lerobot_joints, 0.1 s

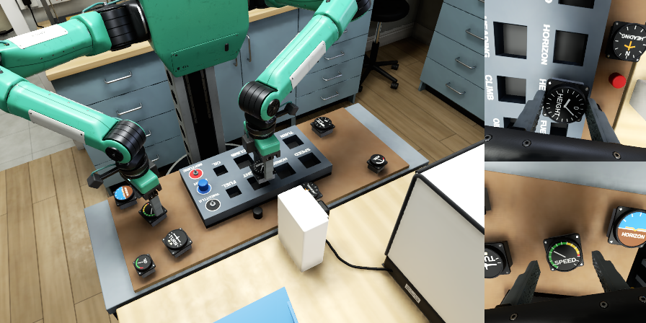R joints 112 58 -124 107 -83 73 -63, 552 -344 79, -1 0 -100, -95 -30 1, 72. L joints 104 7 -110 81 -73 75 -24, 610 -47 105, -1 1 -100, 100 -6 -1, 55. Torso joints 623. Base. Camera 1215 -343 810, -65 26 -71, 44 90 -7
{"right_j1.pos": 112.4, "right_j2.pos": 57.5, "right_j3.pos": -124.1, "right_j4.pos": 107.4, "right_j5.pos": -82.6, "right_j6.pos": 72.7, "right_j7.pos": -62.6, "right_grip.pos": 65, "left_j1.pos": 103.8, "left_j2.pos": 7.2, "left_j3.pos": -110.5, "left_j4.pos": 80.9, "left_j5.pos": -72.9, "left_j6.pos": 74.6, "left_j7.pos": -24.4, "left_grip.pos": 50, "t1.pos": 622.6, "forward.pos": 0.0, "left.pos": 0.0, "turn_left.pos": 0.0}

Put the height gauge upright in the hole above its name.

{"right_j1.pos": 112.4, "right_j2.pos": 57.5, "right_j3.pos": -124.1, "right_j4.pos": 107.4, "right_j5.pos": -82.6, "right_j6.pos": 72.8, "right_j7.pos": -62.7, "right_grip.pos": 65, "left_j1.pos": 103.2, "left_j2.pos": 5.6, "left_j3.pos": -110.8, "left_j4.pos": 79.8, "left_j5.pos": -73.3, "left_j6.pos": 73.7, "left_j7.pos": -20.9, "left_grip.pos": 41, "t1.pos": 622.7, "forward.pos": 0.1, "left.pos": -0.2, "turn_left.pos": 0.0}
